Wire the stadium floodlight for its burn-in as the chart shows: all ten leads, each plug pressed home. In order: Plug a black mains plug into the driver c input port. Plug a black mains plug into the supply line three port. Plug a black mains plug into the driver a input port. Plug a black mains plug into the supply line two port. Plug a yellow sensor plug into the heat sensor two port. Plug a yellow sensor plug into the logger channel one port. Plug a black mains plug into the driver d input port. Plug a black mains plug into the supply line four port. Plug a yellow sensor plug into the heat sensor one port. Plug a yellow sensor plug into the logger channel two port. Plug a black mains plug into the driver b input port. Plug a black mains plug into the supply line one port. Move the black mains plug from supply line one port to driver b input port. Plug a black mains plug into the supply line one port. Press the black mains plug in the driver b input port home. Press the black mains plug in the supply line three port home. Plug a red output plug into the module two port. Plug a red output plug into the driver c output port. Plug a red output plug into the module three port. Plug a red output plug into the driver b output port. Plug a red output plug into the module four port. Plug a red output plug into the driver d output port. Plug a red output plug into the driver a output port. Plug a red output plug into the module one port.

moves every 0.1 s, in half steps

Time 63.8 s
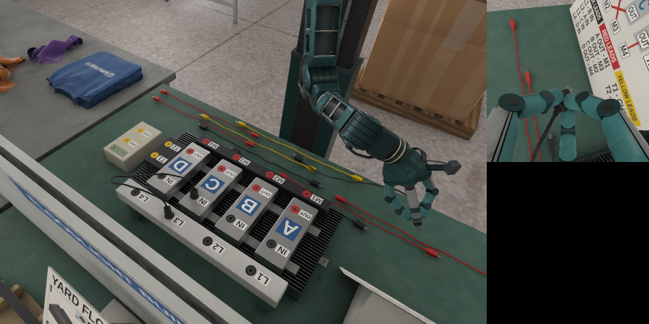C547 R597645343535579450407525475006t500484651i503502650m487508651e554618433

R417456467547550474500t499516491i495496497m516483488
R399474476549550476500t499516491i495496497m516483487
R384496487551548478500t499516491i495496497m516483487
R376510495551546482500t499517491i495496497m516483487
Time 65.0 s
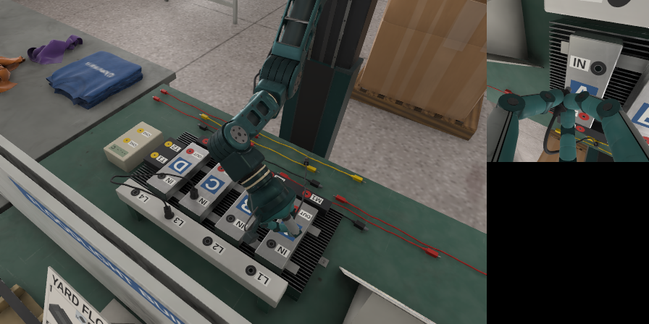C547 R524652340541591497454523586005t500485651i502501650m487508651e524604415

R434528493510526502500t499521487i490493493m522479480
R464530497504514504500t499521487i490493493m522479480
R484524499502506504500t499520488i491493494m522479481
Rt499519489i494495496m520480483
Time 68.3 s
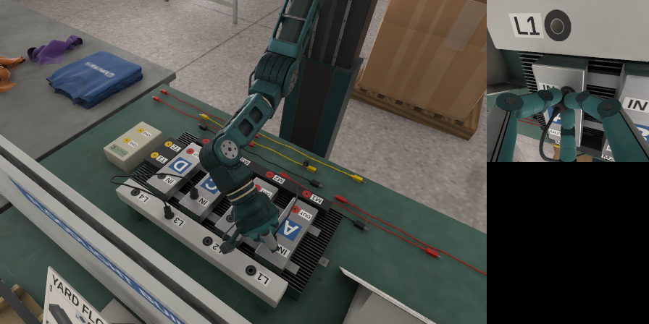C547 R517662339534594497461517591009t500483651i504502650m485509651e521601413

Rt500497500i504502500m498501500
R500498500t500496499m497502499
Rt500497500
R500498500t500499500i503502501m498501500
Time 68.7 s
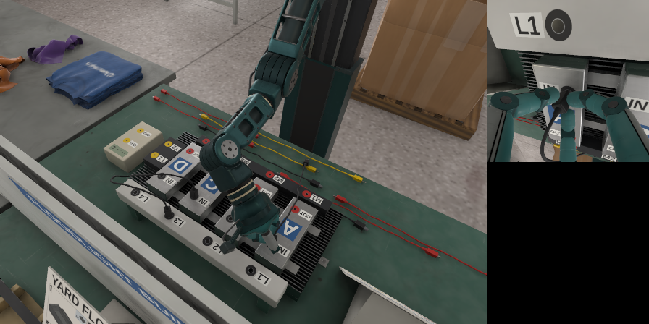C547 R517662339534594497461517591016t500479650i507504650m482510650e521601413

Rt500500501i509505501m499500501
Rt500500502i511506502m499500502
Rt500499502
Rt500499501i506503501
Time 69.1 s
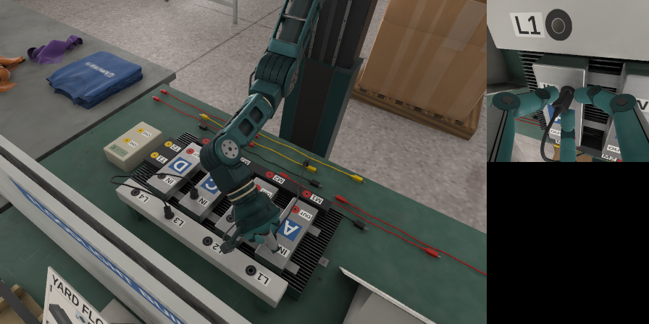C547 R517662339534594497461517591025t500478652i516510652m481511652e522601413

R502494500500500508500
R504486500501502518500
R510480500503502530500
R514478501505504536500m499500500
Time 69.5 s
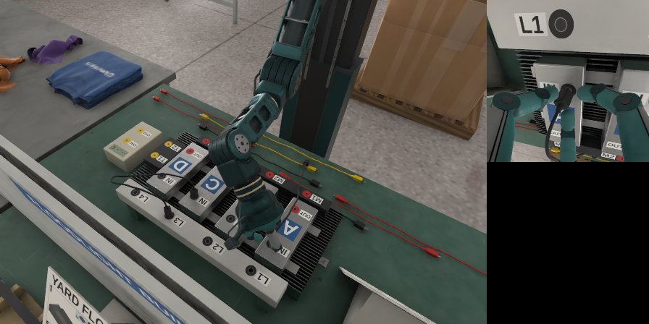C547 R517659339523597498460511591028t500478652i519511652m481511652e526605415

R518482499505502536500
R520490499503502532500
R514496499501502520500
hold
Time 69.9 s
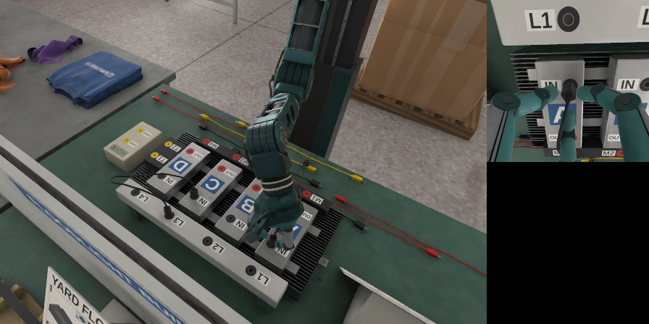C547 R520657338501600499461501592028t500478652i519511652m480511652e533608417

R500500500502500502500
Rt500501500m501500500
Rt500505500i496498500m504498500
hold
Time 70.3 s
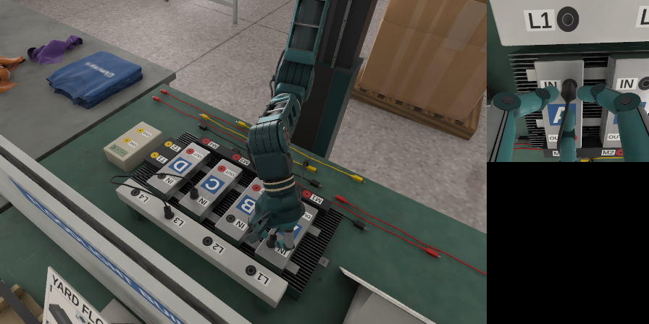C547 R520657338500600500461500592026t500479652i519511652m481511652e534608417

Rt500505500m504498500
Rt500505500i496498500m504498500
Rt500505500i496498500m504498500
Rt500505500i496498500m504498500
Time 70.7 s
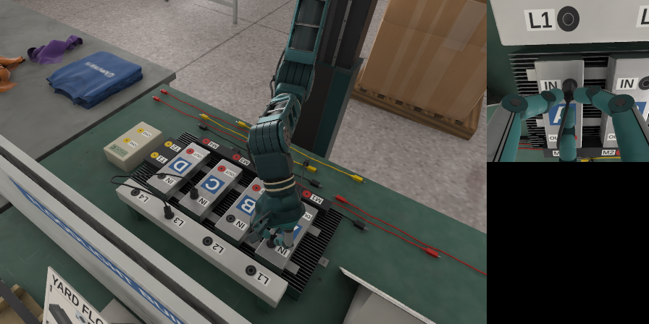C547 R520657339500600500461500592015t500486652i514508652m486508652e534608417

Rt500505500i496498500m504497500
Rt500505500i496498500m504497500
Rt500505500i496498500m504497500
Rt500505500i496498500m505497500
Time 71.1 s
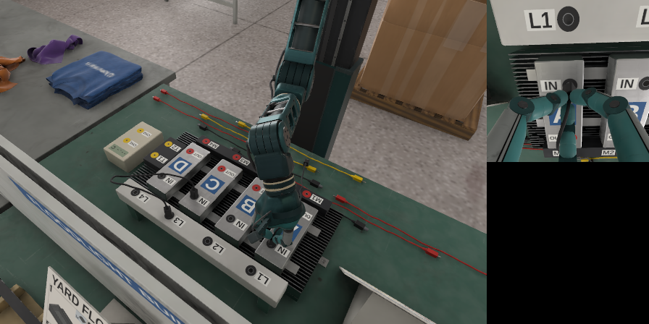C547 R520657338500600500461500592006t500491653i510506653m489506653e534608417

Rt500503499i497498499m504498498
Rt500508496i490494495m511494494
Rt500514493i484491490m518490489
Rt500515492i481489488m520488487
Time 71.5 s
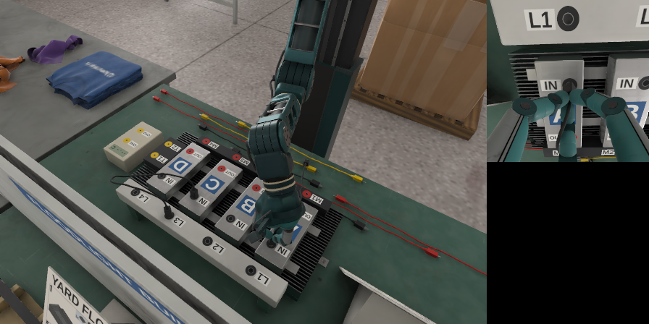C547 R520657339500600500461500592004t500492653i510506653m489506654e534608417

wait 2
R498504500t500518489i478488485m523487484
R496506500t500524484i471483477m530482476
R496510500t500525484i470483476m531482475
R496514500
